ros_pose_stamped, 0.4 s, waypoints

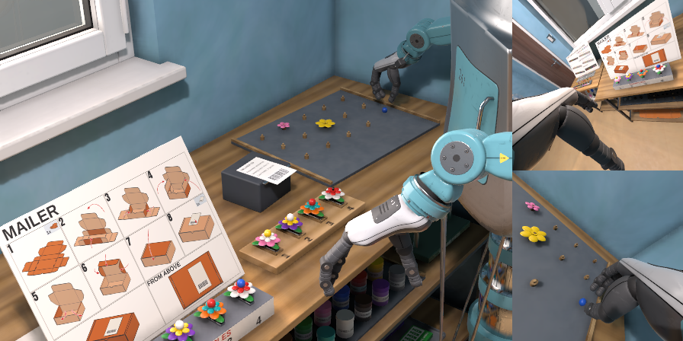R 80 -712 56, -1 0 -100, 53 -85 0, 23, tips 15 28 124, 24 66 125, 7 66 125. L 409 387 294, 0 1 -100, -99 12 0, 96, tips 15 12 123, 21 -106 124, 4 -106 125. Base. Camera 654 1257 971, -9 -87 -49, -99 13 -4
right_pose: {position: {x: 0.0800, y: -0.7115, z: 0.0557}, orientation: {x: -0.962, y: -0.274, z: 0.002, w: 0.001}}
right_gripper: {position: 0.0228}
right_thumb: {thumb_x: 0.0150, thumb_y: 0.0278, thumb_z: 0.1239}
right_index: {index_x: 0.0237, index_y: 0.0655, index_z: 0.1252}
right_middle: {middle_x: 0.0068, middle_y: 0.0657, middle_z: 0.1249}
left_pose: {position: {x: 0.4085, y: 0.3873, z: 0.2935}, orientation: {x: -0.664, y: 0.748, z: 0.001, w: 0.002}}
left_gripper: {position: 0.0960}
left_thumb: {thumb_x: 0.0152, thumb_y: 0.0120, thumb_z: 0.1231}
left_index: {index_x: 0.0212, index_y: -0.1057, index_z: 0.1242}
left_middle: {middle_x: 0.0041, middle_y: -0.1062, middle_z: 0.1253}
base: {forward: 0.0000, left: 0.0000, turn_left: 0.000}

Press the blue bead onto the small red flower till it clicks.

right_pose: {position: {x: 0.0809, y: -0.7100, z: 0.0390}, orientation: {x: -0.962, y: -0.275, z: 0.003, w: 0.001}}
right_gripper: {position: 0.0229}
right_thumb: {thumb_x: 0.0150, thumb_y: 0.0272, thumb_z: 0.1240}
right_index: {index_x: 0.0237, index_y: 0.0647, index_z: 0.1252}
base: {forward: 0.0001, left: 0.0001, turn_left: 0.000}
